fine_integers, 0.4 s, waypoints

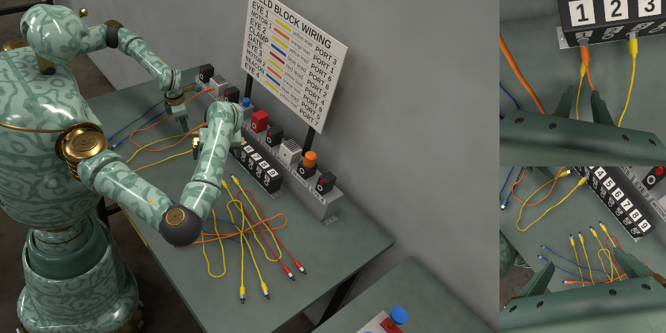R 411 -316 1072, 16 30 -94, 89 -46 0, 110. L 498 2 908, 23 -8 -97, -36 -93 -1, 32. Base. Camera -125 -1019 1937, 49 51 -71, 79 -60 12
41100,-31640,107242,-24986,-15254,-4409,11000,49770,235,90834,30332,-5655,3833,3178,0,0,0

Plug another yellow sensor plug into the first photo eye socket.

41102,-31647,107223,-24987,-15254,-4404,11000,49575,410,89235,30479,-5123,3829,1878,-3,7,1
